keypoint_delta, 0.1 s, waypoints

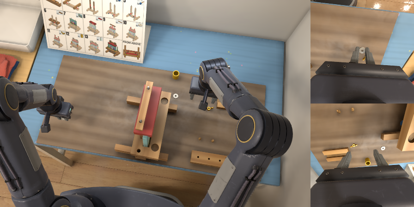R 162 1047 411, -1 100 0, -98 -1 20, 68. L -362 1110 361, 0 100 0, -99 0 17, 17. Base. Camera 1166, -1 94 35, 100 1 0

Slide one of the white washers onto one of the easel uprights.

R500500500501500500501501500 L557445492517501497483501503 B500500501
